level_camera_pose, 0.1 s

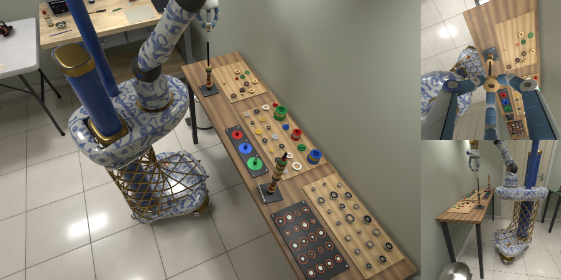R -17 615 1083, 0 100 1, 91 0 -42, 25, tips 0 -20 146, 19 10 146, -18 10 146. Base. Camera 1760, -1 81 59, 100 1 0
R496654521500600501591500458025t500500500i500500500m500500500 B500500500

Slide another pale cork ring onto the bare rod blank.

R495655517499600500591501458010t500509496i486493493m513493494
